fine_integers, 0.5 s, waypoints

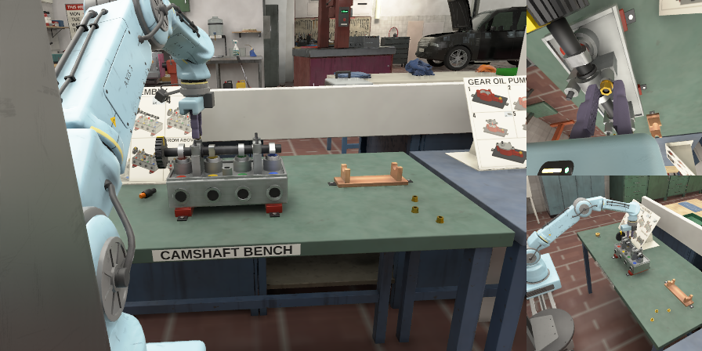R 727 -51 179, -1 1 -100, 99 -12 -1, 20. Base. Camera -208 -170 395, 94 -4 -34, -5 -100 -2
72740,-5098,17888,-23387,-20799,2,1984,0,0,0

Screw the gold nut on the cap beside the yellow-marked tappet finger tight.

72392,-4269,17891,-10099,-29629,-69,1984,1,45,0
